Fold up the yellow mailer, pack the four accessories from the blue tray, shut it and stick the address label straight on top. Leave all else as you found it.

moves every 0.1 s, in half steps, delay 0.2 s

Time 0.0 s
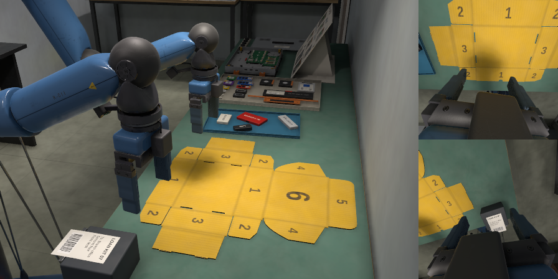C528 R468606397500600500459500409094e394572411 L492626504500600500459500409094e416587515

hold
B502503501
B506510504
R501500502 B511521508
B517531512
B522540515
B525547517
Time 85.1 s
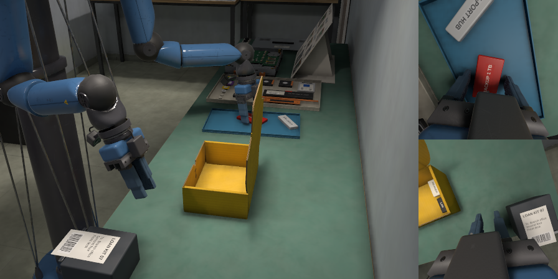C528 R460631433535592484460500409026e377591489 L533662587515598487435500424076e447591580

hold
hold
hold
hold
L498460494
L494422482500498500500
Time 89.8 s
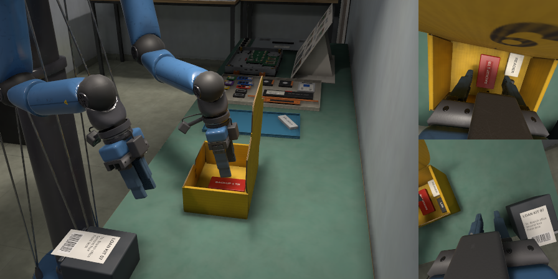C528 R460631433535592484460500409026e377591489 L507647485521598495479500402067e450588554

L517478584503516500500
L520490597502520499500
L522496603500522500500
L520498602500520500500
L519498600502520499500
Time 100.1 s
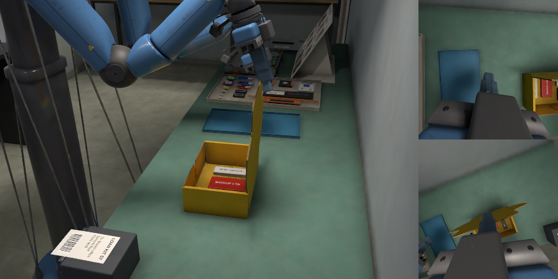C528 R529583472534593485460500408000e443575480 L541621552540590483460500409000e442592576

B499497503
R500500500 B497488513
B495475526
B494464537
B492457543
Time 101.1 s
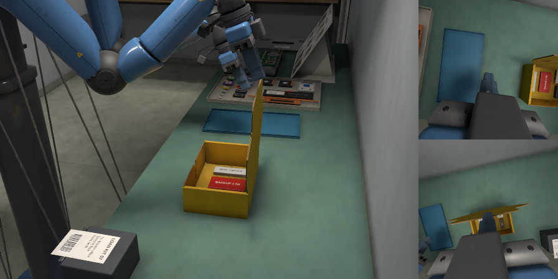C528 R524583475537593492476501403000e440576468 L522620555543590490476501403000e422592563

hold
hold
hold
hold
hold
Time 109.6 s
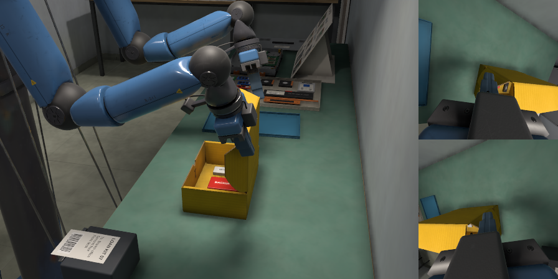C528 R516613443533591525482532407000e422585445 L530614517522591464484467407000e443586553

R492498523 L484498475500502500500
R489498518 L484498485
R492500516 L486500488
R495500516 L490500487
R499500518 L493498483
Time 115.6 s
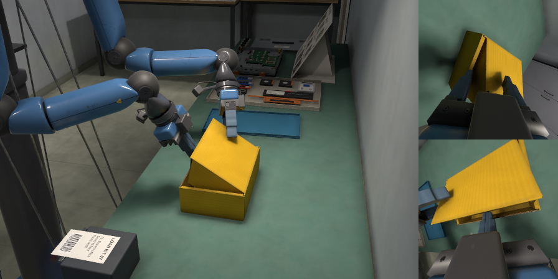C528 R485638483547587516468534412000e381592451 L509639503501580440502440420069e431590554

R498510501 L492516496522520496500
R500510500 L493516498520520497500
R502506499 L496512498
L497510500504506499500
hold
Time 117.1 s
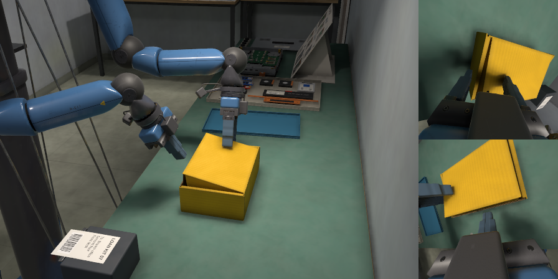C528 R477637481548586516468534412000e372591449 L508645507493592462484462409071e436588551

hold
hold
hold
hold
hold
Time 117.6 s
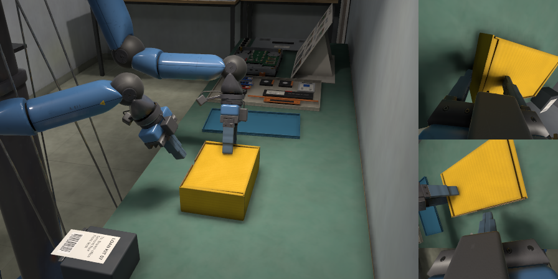C528 R477637481548586516468534412000e372591449 L508650508493592462483461409070e436588552

R503498470513502498532 L504470502503500500500
R506496441528504497500 L509438506504502499460
R506494431532506496500 L518438514508496494460
R504494432531506495500 L523458525513488490460
R503494433531506495500 L527476537518480487500
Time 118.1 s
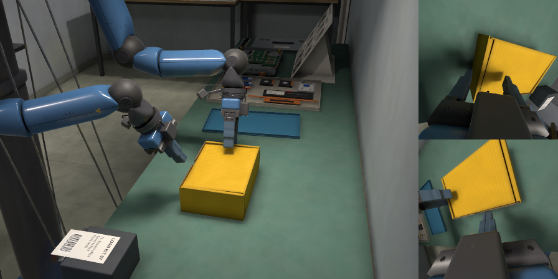C528 R477637475549584524467543416000e369590451 L509643508493593463483462409070e436588551

R504492432531506495500 L533486545521476485460
R506492431529504496500 L533490548523476483470
R505492436526504495500 L532490546523476483500
R503496460518504497500 L533490545523476483500
R502498486 L531490542521478485500
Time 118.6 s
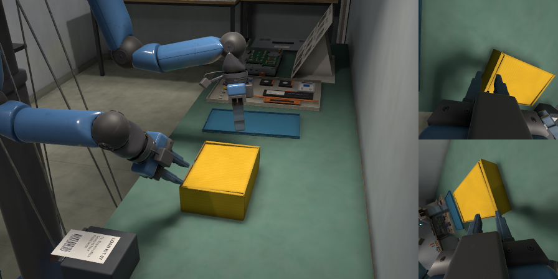C528 R479635456554571545466568435032e373591460 L517636518511597479496480402023e435588552

L517492527513486490500
hold
hold
hold
hold
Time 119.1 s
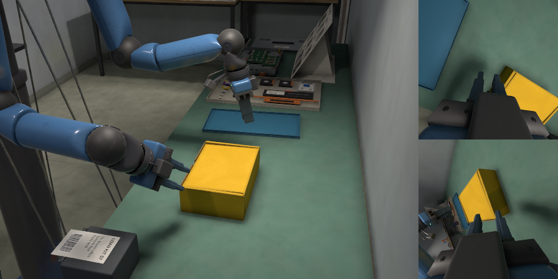C528 R479634450556566550466573441032e376591460 L523634527523597496510494401022e434589552

hold
B499501496
R498500501 B494504485
B488509470
B483514456
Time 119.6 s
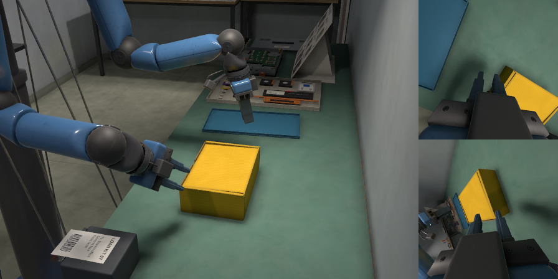C528 R479634450556566550466573441032e376591460 L523634526523597496510494401022e434589552

B479518444
B476521436
B475522432
B476522432
B477521436
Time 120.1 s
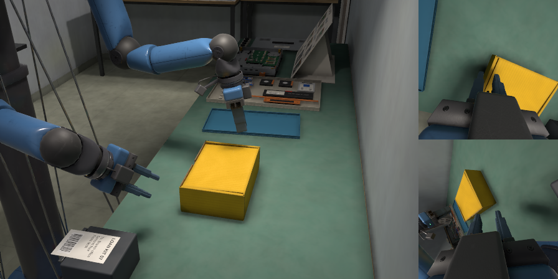C528 R459634443564566539456573448032e360591471 L516634510522597492492494401022e433589551

B480518443
B484514454
B488510467
B493505482
hold
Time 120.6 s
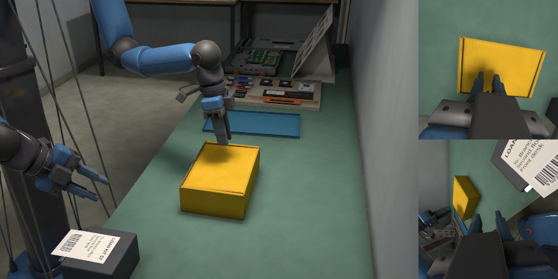C528 R433634441571566523445573459032e343591490 L504634493519597487469493405022e433589551

hold
hold
hold
hold
hold
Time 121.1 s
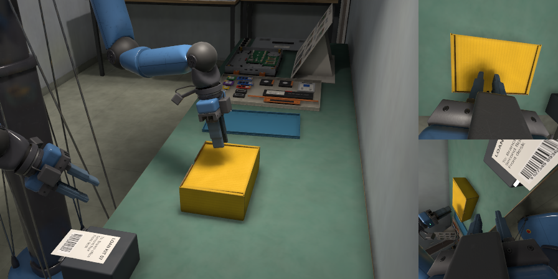C528 R429634440572566521444573461032e341591493 L502634490519597487466494406022e432589551

R477498472510502493500 L536494518502494496500
R458500439521504485500 L573488531504488489500
R451500427524504482500 L588486535506488488500
R451500427525504484500 L581488532504488489500
R449500428525504484500 L548492522502492493500
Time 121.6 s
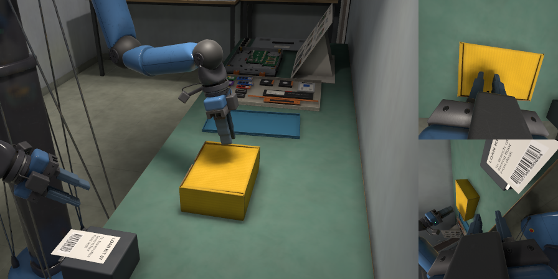C528 R424634434576560525448579468032e344592491 L510633494523597489470496405022e435588550

R448498429524504482500 L514496509
R447496428524504482500
R449498431524504485500
R463506440522504486500
R482514456520504487500
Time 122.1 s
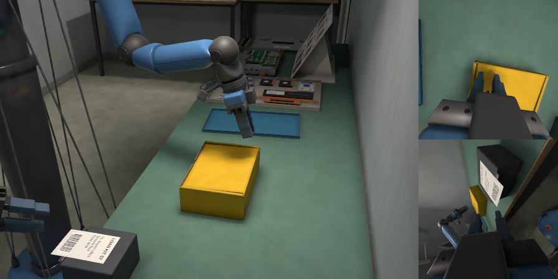C528 R410634414586539534462592490032e350592471 L521631498528596492476499403022e440586549

R518530484516504491500
R544542510508502494500
R533530515
hold
hold
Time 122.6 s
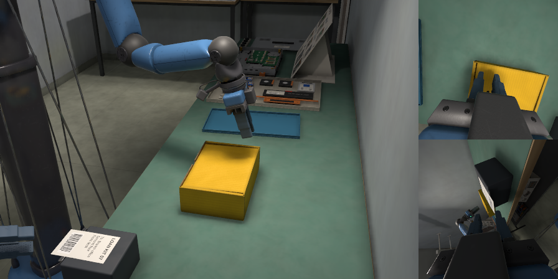C528 R410640406590524536472596507032e351588455 L521631498528596492476500403022e440586549

R500500500
hold
R500500500
R512504506501500502500
R534512512
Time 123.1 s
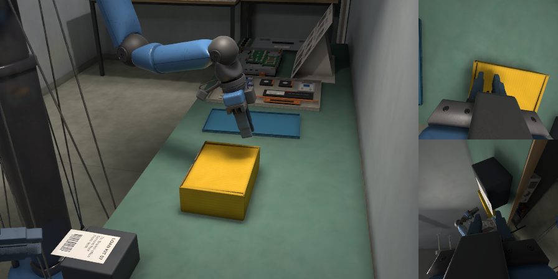C528 R411641407590524536472596507032e351588455 L521631498528596492476500403022e440586549

R545516517
R542512516
R528504511502500499482
R512496506
R503492500
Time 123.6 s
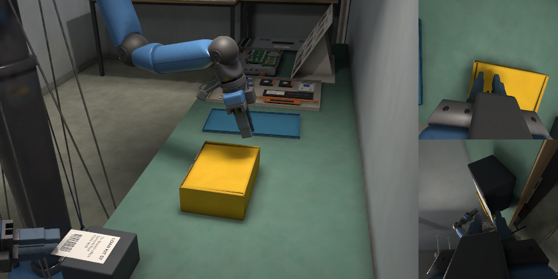C528 R420644410590524536471596507032e353588455 L521631498528596492476500403022e440586549

hold
hold
R498500501500500500486
hold
hold
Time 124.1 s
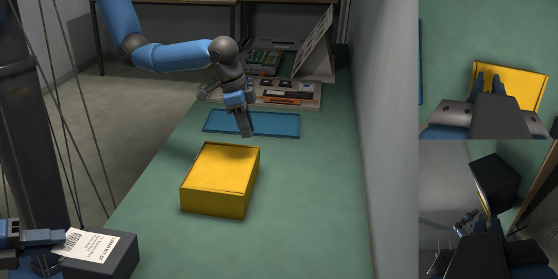C528 R421643410590524537472596508014e354588456 L521631498528596492476500403022e440586549

R500498500
hold
hold
hold
R485474503
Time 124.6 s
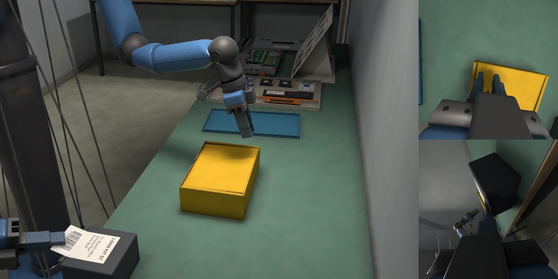C528 R421643411590524537472596508000e354588456 L521631498528596492476500403022e440586549

R470450510499500498500
R467446519499500496500
R483454530498500494500
R525472544499500496500
R568488554500500497500
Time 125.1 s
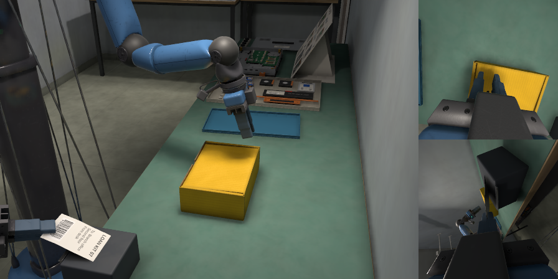C528 R416634413590523536473596507000e351591467 L521631498528596492476500403022e440586549

R588494559
R591494559
R591494559
R588494559
R587494560
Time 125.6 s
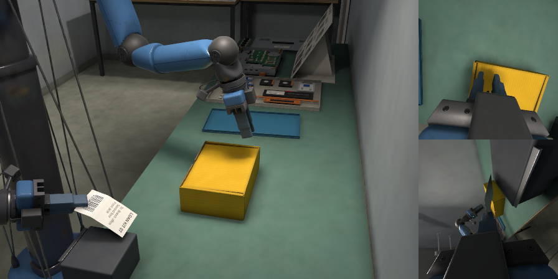C528 R433631427591522536474596507000e351592476 L521631498528596492476500403022e440586549

R588494559
R590494558
R591494559
R591496559
R591494559
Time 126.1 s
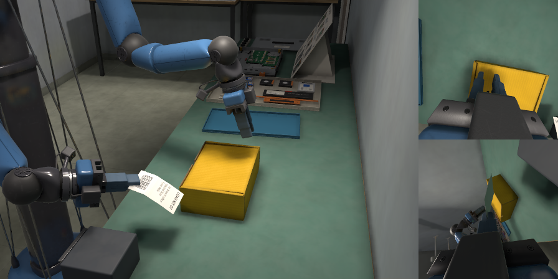C528 R460629445591521536475597507000e354592477 L521631498528596492476500403022e440586549

R590494558
R588494559
R582496561499500498500
R572500564
R553506568
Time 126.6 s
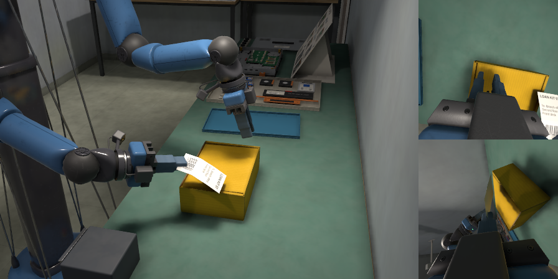C528 R483628460591521536475597507000e362591475 L521631498528596492476500403022e440586549

R533512572
R519514576
R509514573
R502510546
hold
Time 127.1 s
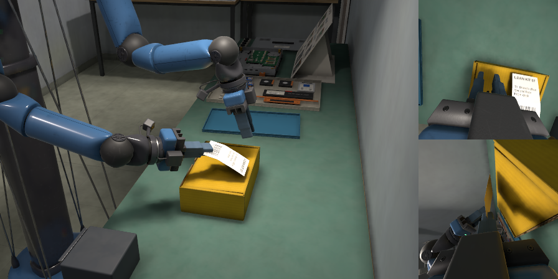C528 R496630479591521536476597506000e370590477 L521631498528596492476500403022e440586549

R500500500
hold
R500502500 L499500498
R497514500 L497504492
R494530502 L497510485
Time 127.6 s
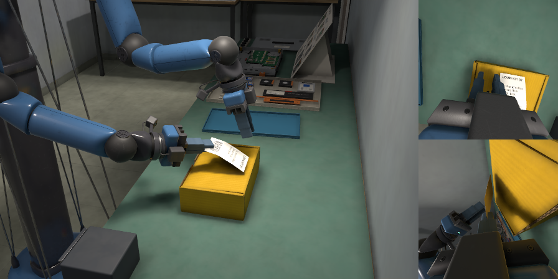C528 R496631485591521536476597506000e370590478 L521631498528596492476500403022e440586549

R491534502500500497500 L497512480
R490532503499500496500 L496510478502500499500
R488530501498500494500 L497510480
R491526502498500494500 L495512476
R496514501499502496500 L490516456
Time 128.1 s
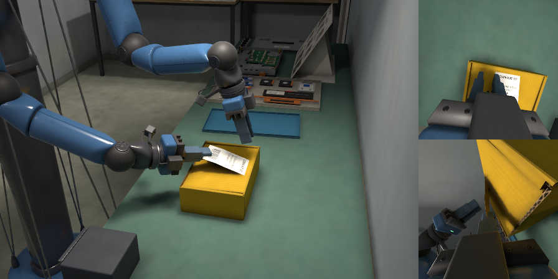C528 R494638485591519536477597506000e372589478 L520634494529596493476500403022e441586547

L484522437
L486532443
L490538460
L496536481
R498500501500498500512 L499528496
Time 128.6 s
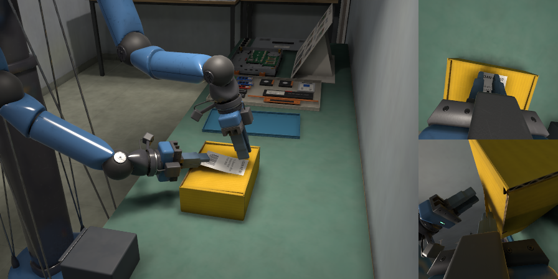C528 R493642485592516535481598506000e373589477 L517641481529596494476501403022e443583540

L500516503
R500500503500500500500 L500512503
hold
hold
hold
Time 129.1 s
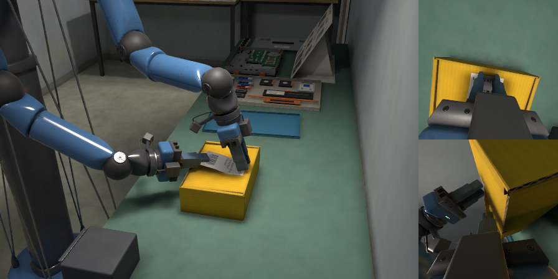C528 R493642485592516535481598505000e374588477 L517645479529595493476500403022e443582539

hold
hold
hold
hold
hold
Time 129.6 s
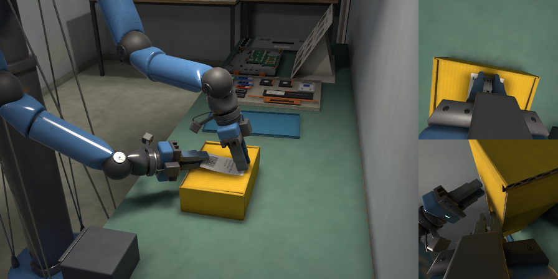C528 R493642486592516535481598505012e373589477 L517645479529595493476500403022e443582539

hold
R504502499
R506502498
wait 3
R488498494
R474496489
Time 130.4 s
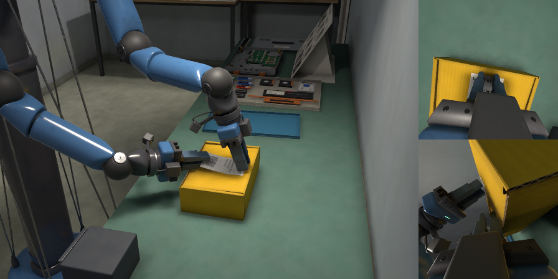C528 R493642485592516535481598505012e374588477 L517645479529595493476500403022e443582539

R470494487
R469492485501498502500 L497508502
R463490470504498512500 L485498506
R458486454506500525500 L470486510
R462474446507500530500 L456484510
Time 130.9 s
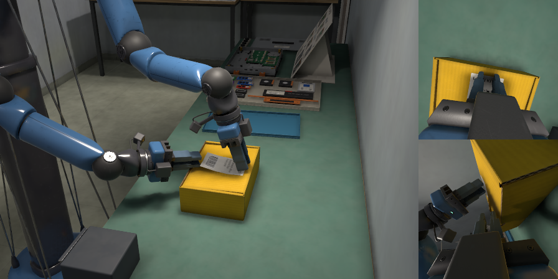C528 R487640483592517536480598506012e366590478 L517645479529595493476500403022e443582539

R469466441508500531540 L450494512
R475462439508500531540 L466514511
R482460439508500534540 L488526504
R489456438508500534540 L500520500
R493456443507500530540 L498510501
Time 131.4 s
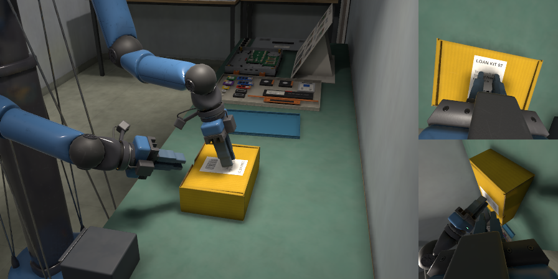C528 R477633468584538538455589512012e357592478 L507644482529595493476500403022e435586545

R497474465506500518540 L488496504
R502492489502500506540 L472484506
R500498500500500500540 L457482509
R500496503500500500540 L451494514
R498498501500500500527 L466514511
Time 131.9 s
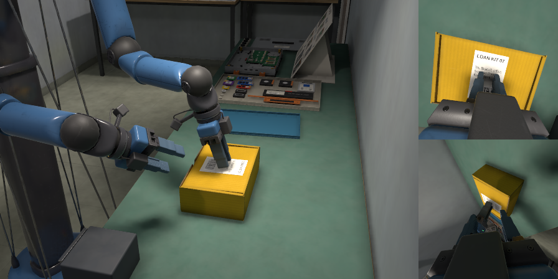C528 R475625456575553540437576516060e362591474 L502643483529596493476500403022e431588548

L485528503
L498522501
L500508500
L498486501
L498460507501500502540
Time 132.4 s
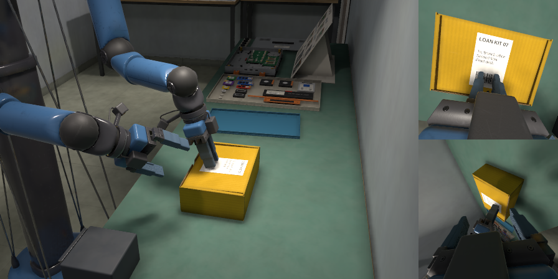C528 R475624457575553540438576516094e362591474 L496645485529595493476500403022e428589550

L502446526500500500540
L504450549500500500540
L509456566500500500540
L511460576500500500540
L513462578500500500540
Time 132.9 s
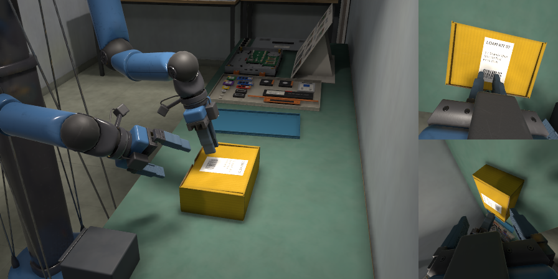C528 R475625456575553540438576516094e362591474 L496636490529596493475500403023e427590553

L513460578500500500540
R500500500 L511460576500500500528
L510464570
L508478544
hold
